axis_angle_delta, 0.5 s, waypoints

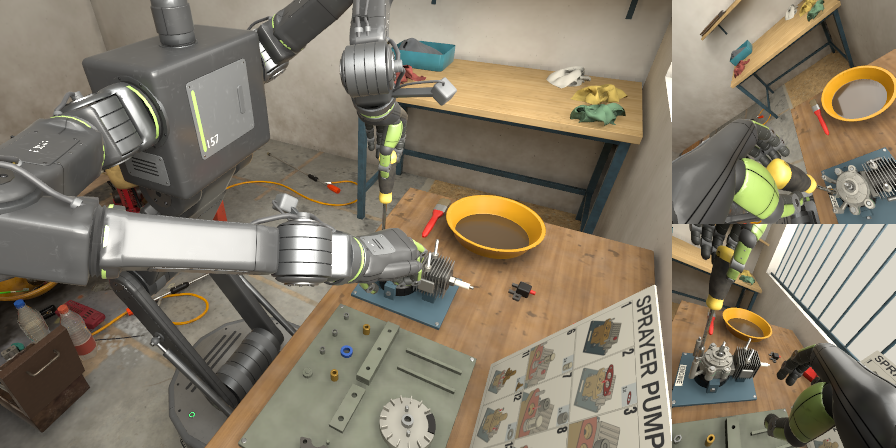R 495 -139 1018, 3 35 -94, 56 77 30, 45, tips 15 17 124, 24 77 125, 7 77 125, -10 40 66, -21 39 60. L 419 46 1103, 0 0 -100, 13 -99 0, 46, tips 15 -16 124, 21 -77 125, 4 -78 125, -12 -78 122, -28 -80 109. Base. Camera 645 -598 1476, -37 71 -60, 89 45 -2

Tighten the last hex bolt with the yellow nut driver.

right position: 0.0 0.0 0.0; thumb: 0.0 -0.1 0.0; index: 0.0 0.0 0.0; middle: 0.0 0.1 0.0; ring: 0.0 0.0 0.0; little: 0.0 0.0 0.0
left position: 0.0 -0.3 0.0; rotation: 0.00 0.02 -1.00 33.1; gripper: 3.0; thumb: 0.0 -0.8 0.0; index: 0.0 0.8 0.0; middle: 0.0 1.0 0.0; ring: 0.0 1.2 0.0; little: 0.1 1.2 0.0
base: 0.0 0.0 0.0
